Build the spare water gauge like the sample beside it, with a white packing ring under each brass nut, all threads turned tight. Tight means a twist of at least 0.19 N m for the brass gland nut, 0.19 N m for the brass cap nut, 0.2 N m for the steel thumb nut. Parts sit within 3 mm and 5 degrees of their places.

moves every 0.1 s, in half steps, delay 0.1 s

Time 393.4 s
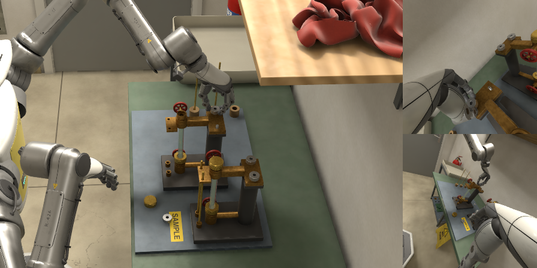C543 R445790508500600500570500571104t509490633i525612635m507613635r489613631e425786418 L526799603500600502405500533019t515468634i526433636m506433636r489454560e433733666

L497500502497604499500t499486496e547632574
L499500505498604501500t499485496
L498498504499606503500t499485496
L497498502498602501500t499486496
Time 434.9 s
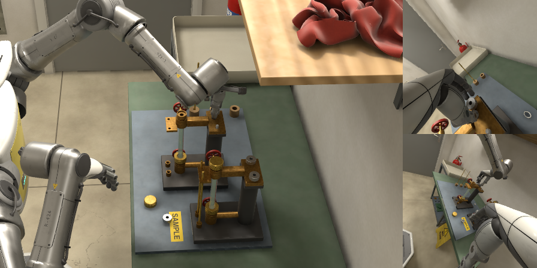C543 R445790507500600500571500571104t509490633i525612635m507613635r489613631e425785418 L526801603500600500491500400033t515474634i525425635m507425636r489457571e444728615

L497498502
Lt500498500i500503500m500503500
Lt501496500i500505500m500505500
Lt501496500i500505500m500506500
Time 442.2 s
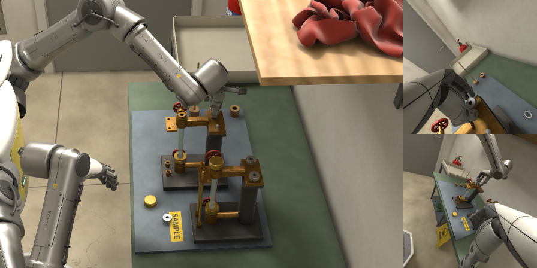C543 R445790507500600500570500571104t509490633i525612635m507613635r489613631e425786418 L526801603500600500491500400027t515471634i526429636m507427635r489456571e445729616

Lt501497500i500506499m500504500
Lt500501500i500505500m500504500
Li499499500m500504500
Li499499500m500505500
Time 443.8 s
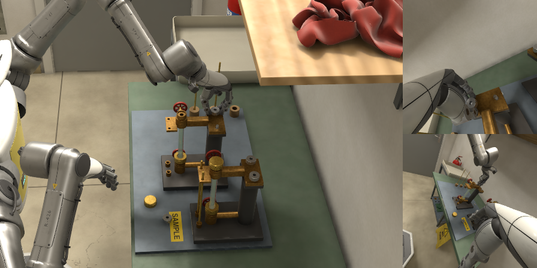C543 R445790508500600500570500571104t509490633i525612635m507613635r489613631e425786418 L526801603500600501402500482019t515468634i526433635m506433635r489455562e433724652

L498498504497598499500t500487496r500499499
L498498504497598499500t500487496r500499499
L498498504498596501500t500487496
L498498504498596501500t500488497
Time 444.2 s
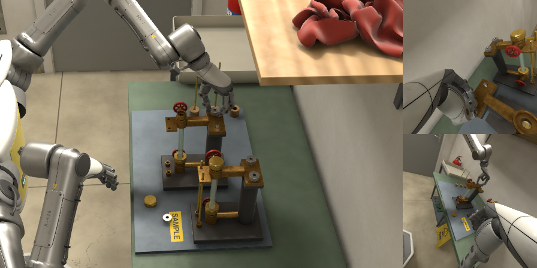C543 R445790508500600500570500571104t509490633i525612635m507613635r489613631e425786418 L526801603500600501410500544019t516468634i526433636m506433635r489454560e433732666

L498498504498598501500t500487496
L499498503498598501500t500487496e559592503
L499498503498592501500t500487496
L498498504498580501500t499487497
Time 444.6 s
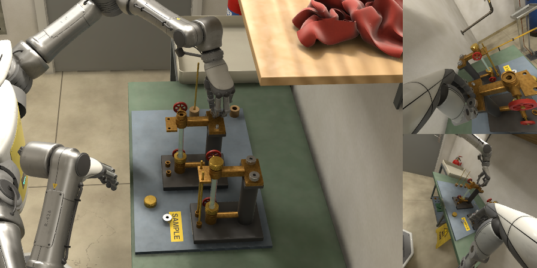C543 R445790508500600500571500571104t509490633i525612635m507613635r489613631e425786418 L526801603501600501462499592019t515468634i526433636m506433635r489454560e442751673

L498498504499562503500t499487497i498509497e546540455
L498498504499534503500t499488497m500504499
Lt499488497
Lt499487496
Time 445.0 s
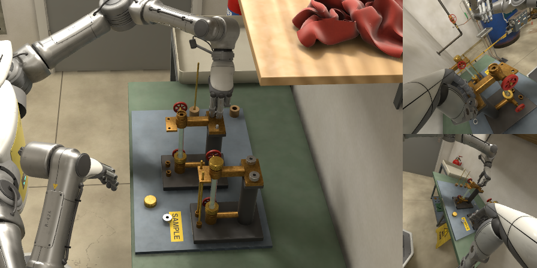C543 R445790507500600500570500571104t509490633i525612635m507613635r489613631e425786418 L526801603501600500498500600019t515468634i526433636m506433635r489454560e451759667

Lt499488496
Lt499492498i499506498m500503499
Lt500498500i500502500m500501500
Lt500501500i500499500m500499500
hold
Lt500501500i500499500m500499500
Lt500501500m500499500
Lt499504500i500497500m500496500
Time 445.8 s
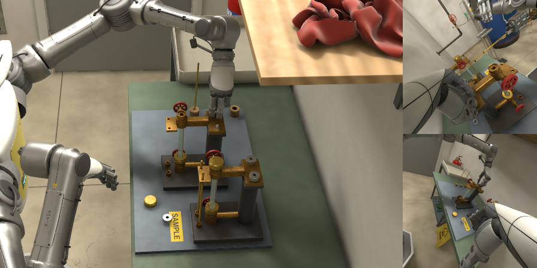C543 R445790508500600500570500571104t509490633i525612635m507613635r489613631e425786418 L526801603500600500498500600023t515470634i526431636m506431635r489454560e451760666

Lt499505500i499493499m500493500r500502504
Lt499503500m500495500r500501506
Li500496500r500501507
L498496501r500501506
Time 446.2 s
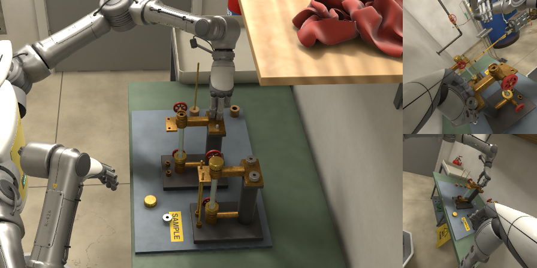C543 R445790508500600500570500571104t509490633i525612635m507613635r489613631e425786418 L526801603500600500498500600033t515474634i525424635m506425635r489455564e451760666

L498492501i500501500r500501505
L497490502500492500500r500501504
L497490502500466500500
L497490502500436500500e460460535
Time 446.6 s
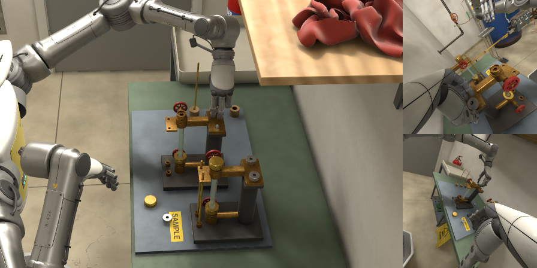C543 R445790507500600500570500571104t509490633i525612635m507613635r489613631e425786418 L526799603500600500486500599033t515474634i525425635m506425635r489456571e449758668

L495494503499414498500e443436533
L495496503499402498500
L496498500499400498500
L497498499499402498500e452404461
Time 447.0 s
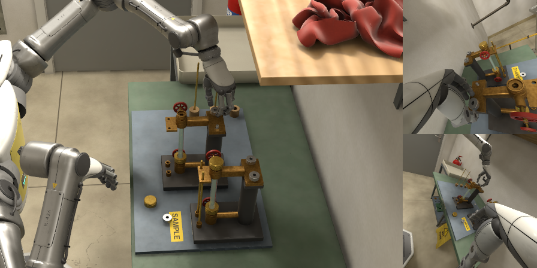C543 R445790508500600500570500571104t509490633i525612635m507613635r489613631e425786418 L526799603499600500433499574033t515474634i525425635m506425635r489456571e440746672

L497500499499404498500
L496500500501404497500
L497500502501400497500e491436408
L498498504502394499500
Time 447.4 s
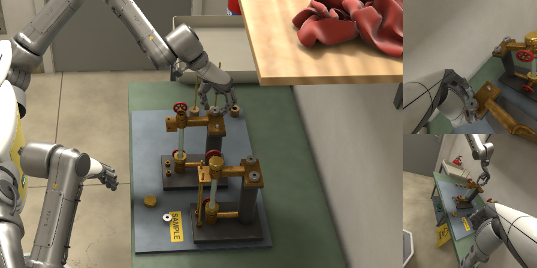C543 R445790507500600500570500571104t509490633i525612635m507613635r489613631e425786418 L526799603499600499401499511033t515474634i525425635m506425635r489456571e431727661

L499498503502392499500e515466381
L499498503502394499500
L499498503503394498500e530500375
L497498502503394501500
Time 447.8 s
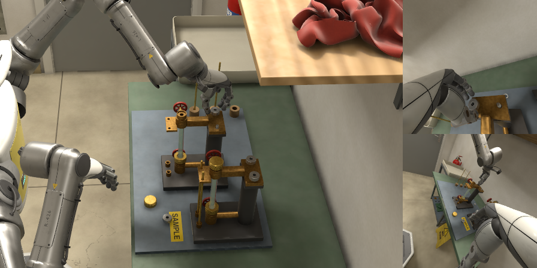C543 R445790507500600500570500571104t509490633i525612635m507613635r489613631e425786418 L526799603500600498423499436033t515474634i525425635m506425635r489456571e433719638

L496498500503394501500e552544401
L497500499503394501500
L497508502501406502500
L496514500501422502500
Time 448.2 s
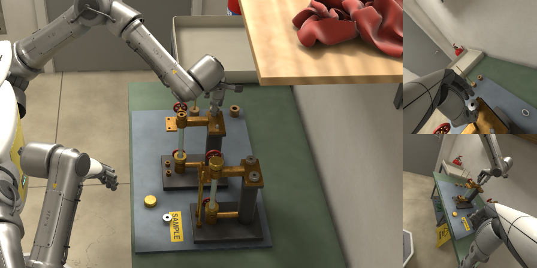C543 R445790507500600500571500571104t509490633i525612635m507613635r489613631e425785418 L526799603501600499491499400033t515474634i525425635m506425635r489456571e442726618

L496512500501452502500
L496506500501482502500
L495500503
hold
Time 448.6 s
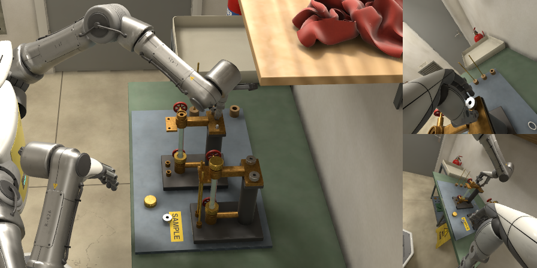C543 R445790507500600500570500571104t509490633i525612635m507613635r489613631e425785418 L526801603501600500520499402033t515474634i525425635m506425635r489456571e449734611

hold
hold
Lt500498500i500502500m500503500
L497498502t501496500i500505500m500505500
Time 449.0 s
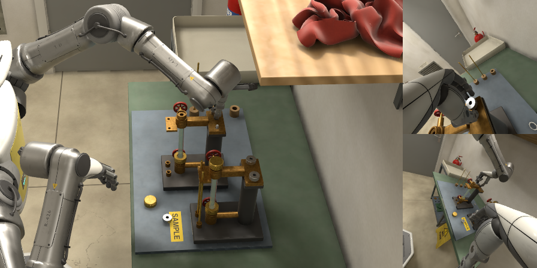C543 R445790507500600500570500571104t509490633i525612635m507613635r489613631e425786418 L526801603500600500520500402033t515474634i525425635m506425635r489456571e449735611

hold
Lt501496500i500505500m500505500
Lt501497500i500505500m500505500
Lt500499500i500505500m500505500
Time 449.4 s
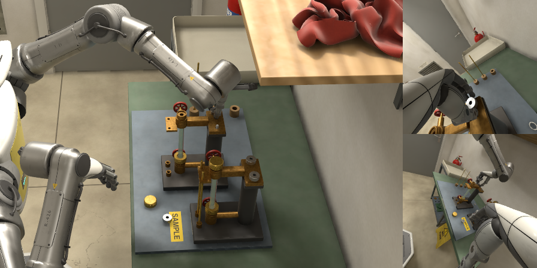C543 R445790507500600500570500571104t509490633i525612635m507613635r489613631e425786418 L526801603500600500520500402023t515470634i525431635m506431635r489456571e449735611

Lt500502500i500502500m501500500
Lt500494499i500502499m500503499r500500499
Lt501486496i499505498m500505497r500500497
Lt502481495i499508497m499509496
L497498502500510500500t501483495r500500497
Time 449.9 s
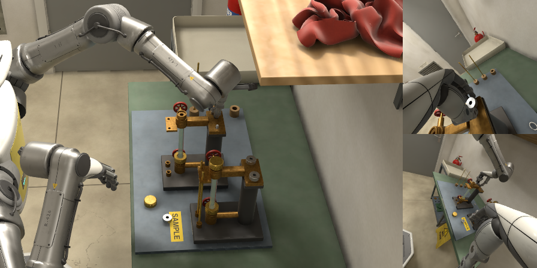C543 R445790507500600500570500571104t509490633i525612635m507613635r489613631e425786418 L526801603500600500520500402019t515468634i526433635m507433635r489456569e449735611

L498498504500534500500t501483495i499509497m500509496r500500497
L498498504500558500500t501483495r500500497
L498498504500578500500t501483495r500500497
L498498504499590498500t501483495r500499497e462456570
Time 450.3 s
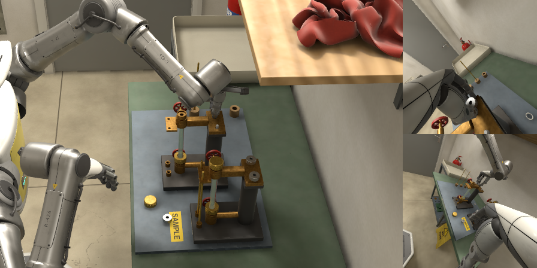C543 R445790507500600500570500571104t509490633i525612635m507613635r489613631e425786418 L526801603500600500488500401018t516468634i526434635m507433635r489456566e446730615

L498498504499596498500t501483495r500499497
L498498504499596498500t501483495r500499497
L498498504499596498500t501483495e473492598
L498498504499596498500t501483495m499508497r500499498
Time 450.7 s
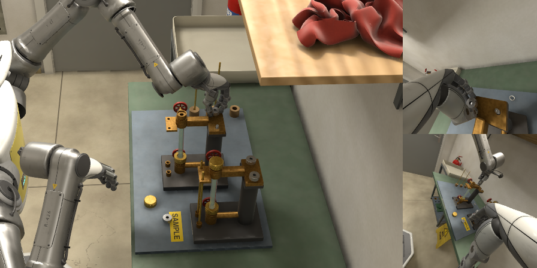C543 R445790507500600500570500571104t509490633i525612635m507613635r489613631e425786418 L526801603500600500426500433018t516468634i526434635m507433635r489455562e437722633

L498498504500596500500t501482495
L498498504498596501500t501483495r500498499e489530598
L498498504497596499500t501483495
L498498504497596499500t501483495
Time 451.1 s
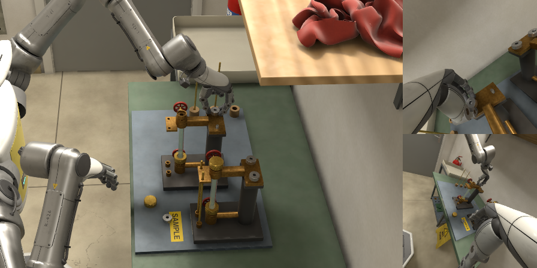C543 R445790508500600500570500571104t509490633i525612635m507613635r489613631e425786418 L526801603499600501400499498018t516468634i526433635m506433635r489454560e433725655

L498498504497596499500t500483495
L499498503497594499500t500484495i498510497
L498498501498596501500t500484495i498512496
L496498498498592501500t500484495m501505498e549588518
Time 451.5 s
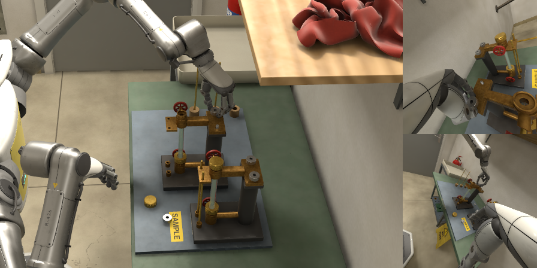C543 R445790508500600500570500571104t509490633i525612635m507613635r489613631e425786418 L526801604500600501423500564017t516467634i526431635m506436634r489453560e435738671

L494498497498580501500t500485495i498513496m501504498
L492498498500558500500t500484495m501502499
L490498499500530500500t500484495i498514496
L490498499t500484495
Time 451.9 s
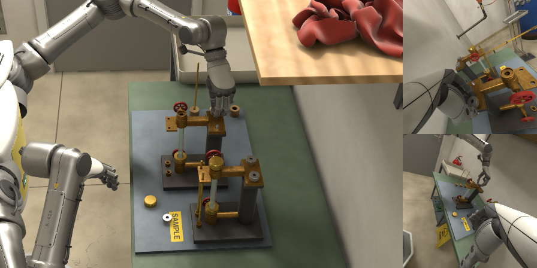C543 R445790508500600500570500571104t509490633i525612635m507613635r489613631e425786418 L527801603501600500464501593017t516467634i526431636m506437634r489453560e444753673

Lt500484495
L490498499501502502500t499484495
Lt499484495
Lt499484495
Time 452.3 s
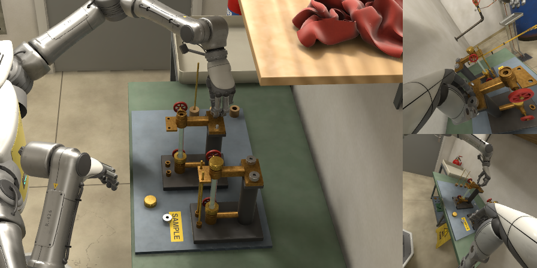C543 R445790508500600500570500571104t509490633i525612635m507613635r489613631e425786418 L527801603501600499465501594017t516467634i526431636m506437634r489453560e445754673

Lt499490498i498509498m500501500
Lt500498500i500501500m500501500
Lt500501500i500499500m500499500
hold
Lt500501499i500499499m501499499
Li500499500m501499500
Lt499504500i500496500m501496500
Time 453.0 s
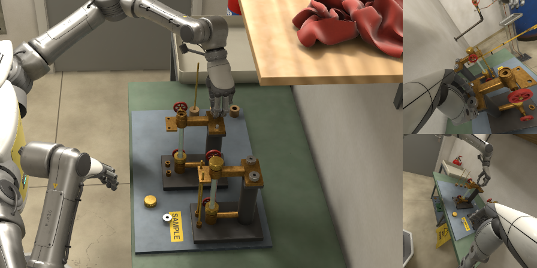C543 R445790508500600500570500571104t509490633i525612635m507613635r489613631e425786418 L526801603501600499466501594022t515469634i526429636m506434634r489453560e445755673

Lt499507500i500494500m500491500r500502504
Li499496500m500489500r500501505
Lt499503501m500492501r500501506
L499496503t500500501m500498501r500501506
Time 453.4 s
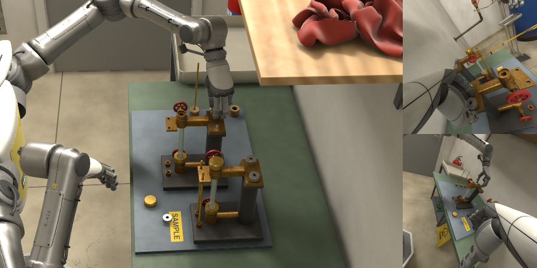C543 R445790508500600500570500571104t509490633i525612635m507613635r489613631e425786418 L526801603500600500466500594036t514476634i526424636m507424635r489454564e445755672

L498484501r500501505
L498474501t500499500r500502504
L497470502m500501500
L497474502e500486488
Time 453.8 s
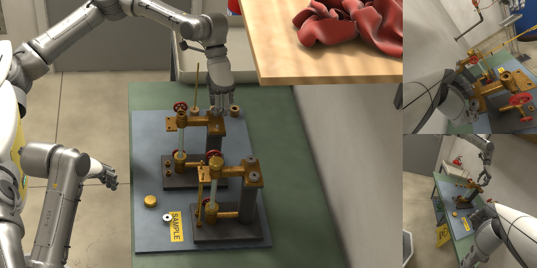C543 R445790508500600500570500571104t509490633i525612635m507613635r489613631e425786418 L526797603500600500466500594036t514475634i525424636m507423636r489456570e445754672

L497484502e501490490
hold
hold
hold
hold
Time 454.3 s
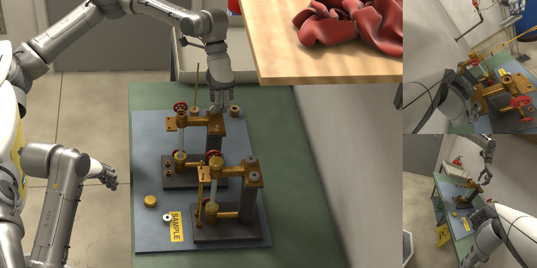C543 R445790508500600500570500571104t509490633i525612635m507613635r489613631e425786418 L526795603500600500466500594035t514475634i525424636m507424635r489457571e444752671

hold
L497498502
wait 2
L497482502t500502500i500498500m500498500
L494466497500494500500
L479460475500478500500m500498500
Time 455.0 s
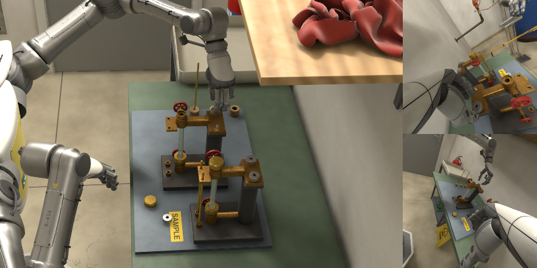C543 R445790508500600500570500571104t509490633i525612635m507613635r489613631e425786418 L526792603500600500465500594037t514476634i525423636m507423635r489457571e444751671

L467464454500458500500
L458484434502442499500e459424480
L452508421500434500500e456410459
L448520413499432498500e456406435
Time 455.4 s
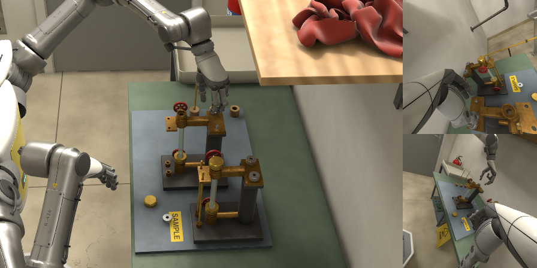C543 R445790508500600500570500571104t509490633i525612635m507613635r489613631e425786418 L519788591500600501435499576039t514477634i525422636m507422636r489457571e438740668

L443524408499434498500e460408410
L439524406499444498500e468420396
L438524404499456498500e479440392
L441528405499470498500e489460396
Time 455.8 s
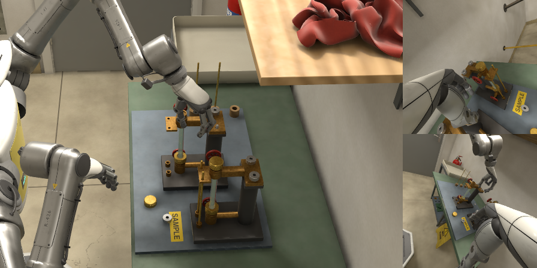C543 R445790507500600500570500571104t509490633i525612635m507613635r489613631e425786418 L507793571500600500409500540039t514477634i525422636m507422636r489457571e429720650

L442534407500480500500e497476403
L448550417498486501500e508492410
L456572431498490501500e520506422
L473596458e539528443
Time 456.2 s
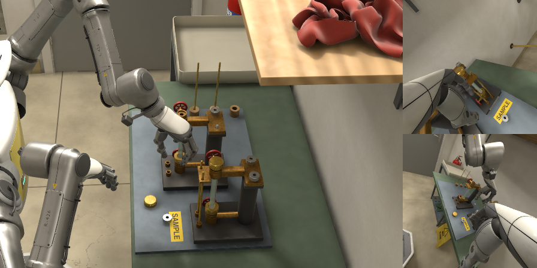C543 R445790507500600500570500571104t509490633i525612635m507613635r489613631e425786418 L496803551500600501404500527039t514477634i525422636m507422636r489457571e427713629

L487610482
L494616497497500499500
L497614502
L497608502e570576494
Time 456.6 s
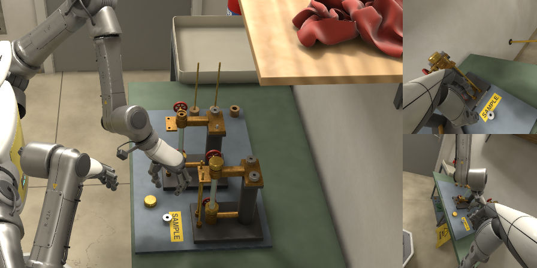C543 R445790507500600500570500571104t509490633i525612635m507613635r489613631e425785418 L493827546500600500403500525039t514477634i525422636m507422636r489457571e438722621

L498592501e560570491
L498566501
L497542502
L498520504
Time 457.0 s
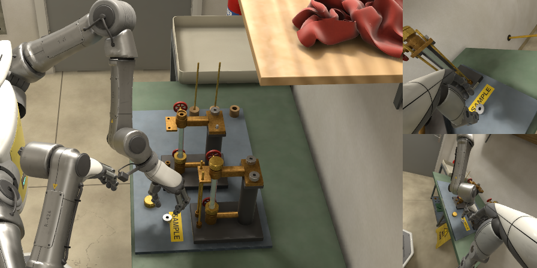C543 R445790507500600500570500571104t509490633i525612635m507613635r489613631e425786418 L494845546500600500403500525039t514477634i525422636m507422636r489457571e451736620

hold
hold
hold
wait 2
L499498503
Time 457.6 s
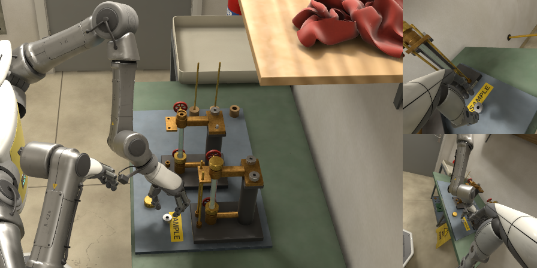C543 R445790507500600500570500571104t509490633i525612635m507613635r489613631e425786418 L494847546500600500403500525039t514477634i525422636m507422636r489457571e453739620

hold
L498498501
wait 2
L498510501
L498522501
L498530501
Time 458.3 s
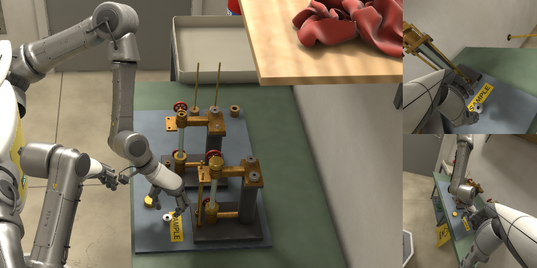C543 R445790507500600500570500571104t509490633i525612635m507613635r489613631e425786418 L494848546500600500403500525039t514477634i525422636m507422636r489457571e454740620

L498530501
L498526501e510520490
L497520502e507516489
L497512502e506512494
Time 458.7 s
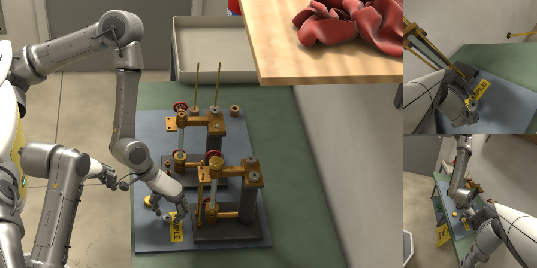C543 R445790508500600500570500571104t509490633i525612635m507613635r489613631e425786418 L494855546500600500403500525039t514477634i525422636m507422636r489457571e457745619

Le503508498
hold
hold
Lt500497500i500503500m500502500
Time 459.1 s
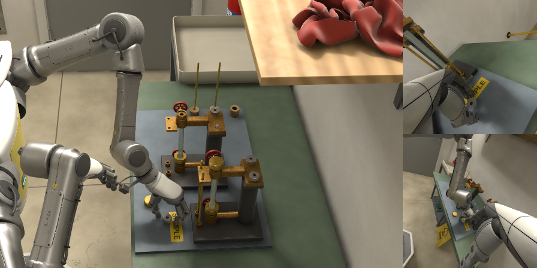C543 R445790507500600500570500571104t509490633i525612635m507613635r489613631e425786418 L494856546500600500403500525039t514477634i525422636m507422636r489457571e457747619

Lt501494500i500506500m500505500
Lt501494500i500507500m500505500
Lt501495500i500507500m500505500
Lt501495500i500507500m500505500
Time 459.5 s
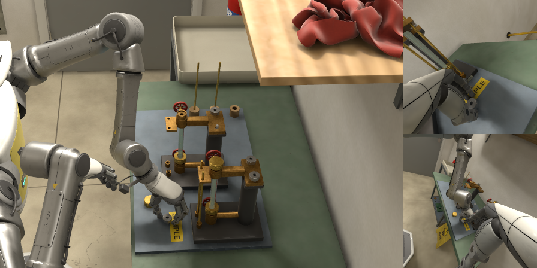C543 R445790507500600500570500571104t509490633i525612635m507613635r489613631e425786418 L494856546500600500403500525028t515471634i525428636m507426636r489457571e457747619

Li500507500m500505500
Lt501496500i500507500m500506500
Lt500501500i500501499m500506500
Lm500503500
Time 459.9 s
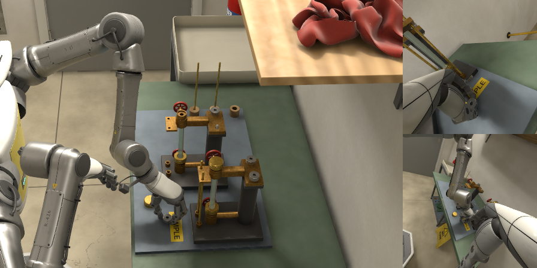C543 R445790507500600500570500571104t509490633i525612635m507613635r489613631e425786418 L494856546500600500403500525021t515470635i526434637m507432636r489457571e457746619

Lt501492498i499505498m500501498
Lt502486497i499508499m500502498r500500497
Lt501489498i499507499
Lt501491498r500500497
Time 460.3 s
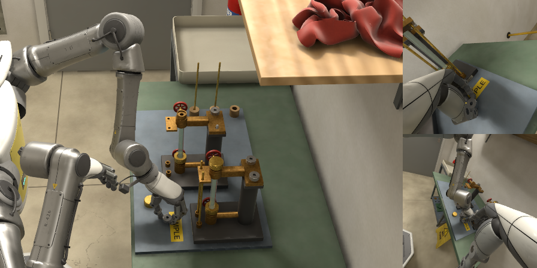C543 R445790507500600500570500571104t509490633i525612635m507613635r489613631e425786418 L494856546500600500403500525019t515469635i526434636m507433635r489457569e457747619

Lt501491498i499507498r500500497
Lt501491498r500500497
hold
Lt501490498r500499497
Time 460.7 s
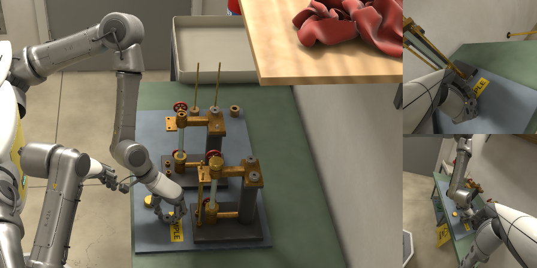C543 R445790507500600500570500571104t509490633i525612635m507613635r489613631e425786418 L494856546500600500403500525019t515469635i526434636m507433635r489457565e457746619

L498496501t501490498
L498490501r500499497
L499478503i498508498m500504499r500499498
L500460504502496499500t501489497
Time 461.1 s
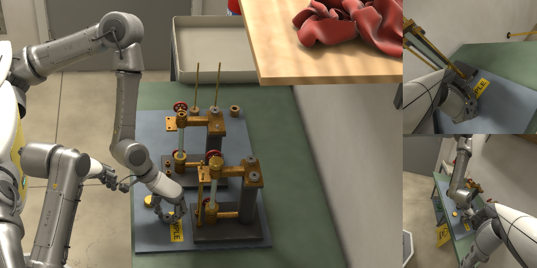C543 R445790507500600500570500571104t509490633i525612635m507613635r489613631e425786418 L494855546500600500403500525019t515469635i526434636m507433635r489456562e457746619

L503442510502486499500t501489497r500499499
L512432521500462500500t501489497i499508497r500499499
L523430533500442500500t501488497e458442467
L529428539500430500500t501488497e455444457
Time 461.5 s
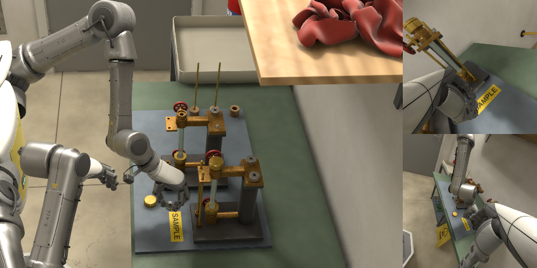C543 R445790507500600500570500571104t509490633i525612635m507613635r489613631e425786418 L496843549500600500400500506019t515469635i526435636m507433635r489454561e451737618

L533426541500426500500t502488497e459456457
L531426542502426499500t502488497r500499499
L529426543502426499500
L533420546502426499500
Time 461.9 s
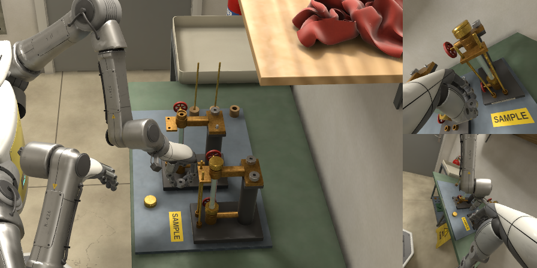C543 R445790507500600500570500571104t509490633i525612635m507613635r489613631e425786418 L503827558500600499412500453019t515469635i527435636m507433635r489453560e442726611

L537412548503428501500
L539406552503436501500e493496479
L541402555502446499500e495498487
L542398557502458499500e501502497
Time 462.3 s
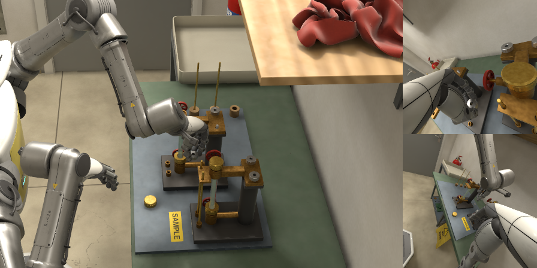C543 R445790507500600500570500571104t509490633i525612635m507613635r489613631e425785418 L512808568500600499445499416019t515469635i527435636m507433635r489453560e439724607

L544398560502470499500e505506501
L546404564502478499500e509508504
L546422564502482499500
L540482553502486499500
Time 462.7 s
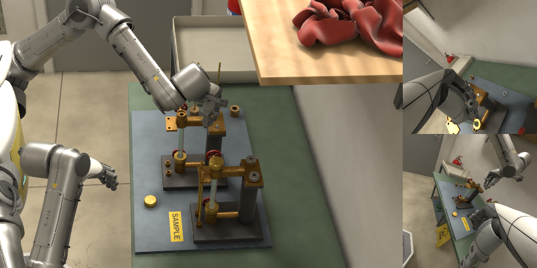C543 R445790507500600500570500571104t509490633i525612635m507613635r489613631e425785418 L522787581500600499465500407019t515469635i527435636m507433635r489453560e439723609

L529544539502490499500
L516558521
L502544508
L495520503
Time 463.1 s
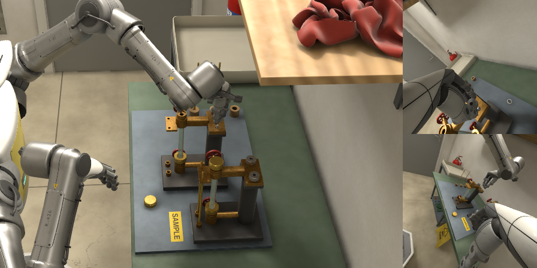C543 R445790508500600500570500571104t509490633i525612635m507613635r489613631e425786418 L528794588500600500470500405019t515469635i527435636m507433635r489453560e444728611

L495504503
Li498509497
hold
L498500501
